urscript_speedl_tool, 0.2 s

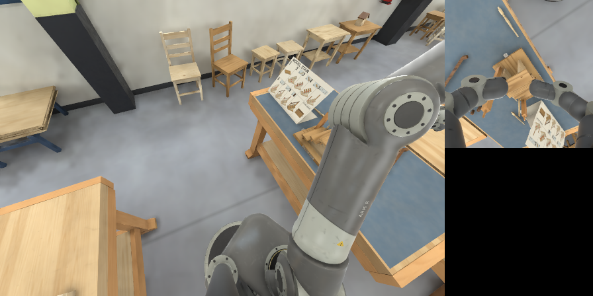R 613 328 267, 0 100 -1, -97 0 26, 24, tips 0 -25 158, 30 125 157, 0 23 160, -30 122 159. Base. Camera 868, 0 84 54, 100 0 0

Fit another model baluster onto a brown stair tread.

speedl(in_tool([-0.051, -0.017, 0.129, 0.00, 0.01, 1.09]), a=5)
rq_move(214)
set_thumb([0.000, 0.000, 0.000])
set_index([0.000, 0.000, 0.000])
set_middle([0.000, 0.000, 0.000])
set_ring([0.000, 0.000, 0.000])
set_base([0.000, 0.000, 0.00])
